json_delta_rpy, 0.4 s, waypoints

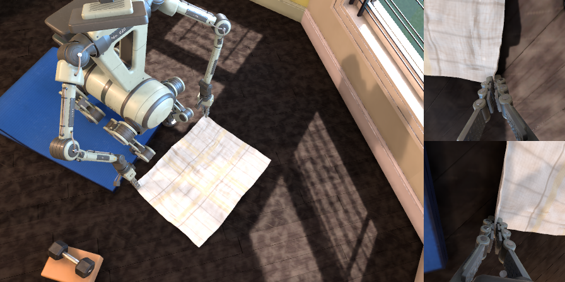R 323 -292 32, 31 4 -95, 95 0 31, 2. L 325 294 34, 7 -5 -100, -96 -26 -6, 2. Camera 1000 -649 1728, -27 42 -87, 80 60 4

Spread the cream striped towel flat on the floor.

{"right": {"position": {"x": -8.5, "y": -0.5, "z": -3.6}, "rotation": {"roll": -0.2, "pitch": 0.5, "yaw": 0.1}, "grip": 0.00}, "left": {"position": {"x": -8.6, "y": 0.1, "z": -3.0}, "rotation": {"roll": -0.1, "pitch": 0.3, "yaw": 0.0}, "grip": 0.00}}
